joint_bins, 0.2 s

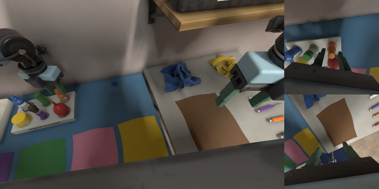R joints 131 64 -73 142 114 -102 89, 314 -250 232, 2 0 -100, -15 -99 0, 70. L joints 121 50 -99 97 -90 83 -146, 537 290 68, -1 1 -100, -22 -98 -1, 40. Torso joints 369. Base. Head -8 56. Camera 198 -10 478, 55 -8 -83, -14 -99 0

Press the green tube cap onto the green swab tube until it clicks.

128 128 128 128 128 128 128 163 129 128 129 129 129 129 128 94 128 128 128 128 128 128
